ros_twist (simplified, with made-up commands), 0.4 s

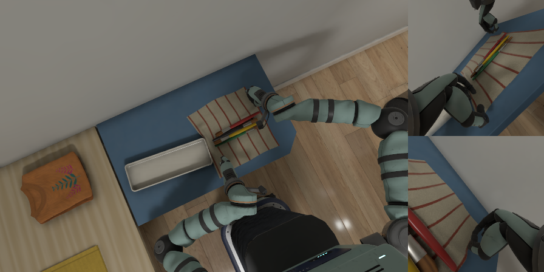R 639 -110 822, 5 1 -100, 98 17 5, 0, tips 14 33 90, 16 42 91, 6 37 57. L 445 80 823, 8 0 -100, -100 0 -8, 16, tips 14 -19 91, 14 -59 91, 6 -36 62. Base. Camera 425 177 1845, 16 -7 -99, -41 -91 0

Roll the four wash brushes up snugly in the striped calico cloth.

right_twist: {linear: {x: 0.028, y: 0.013, z: -0.060}, angular: {x: 0.00, y: 0.00, z: 0.00}}
right_gripper: {position: 0.000}
right_thumb: {thumb_x: 0.000, thumb_y: 0.000, thumb_z: 0.000}
right_index: {index_x: 0.000, index_y: 0.000, index_z: 0.000}
right_middle: {middle_x: 0.000, middle_y: 0.000, middle_z: 0.000}
left_twist: {linear: {x: 0.000, y: 0.000, z: 0.000}, angular: {x: 0.00, y: 0.00, z: 0.00}}
left_gripper: {position: 0.016}
left_thumb: {thumb_x: 0.000, thumb_y: 0.000, thumb_z: 0.000}
left_index: {index_x: 0.000, index_y: 0.000, index_z: 0.000}
left_middle: {middle_x: 0.000, middle_y: 0.000, middle_z: 0.000}
cmd_vel: {linear: {x: 0.000, y: 0.000}, angular: {z: 0.000}}
